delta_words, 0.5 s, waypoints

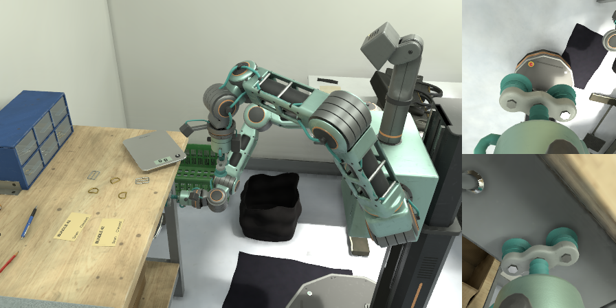R -235 994 1175, -99 0 11, 6 -86 51, 40. L -23 665 899, 0 100 0, 11 0 99, 40. Camera 1045, 0 57 82, 100 0 0

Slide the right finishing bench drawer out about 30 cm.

R left 19 away 3 tipaway 0 close 40 L right 0
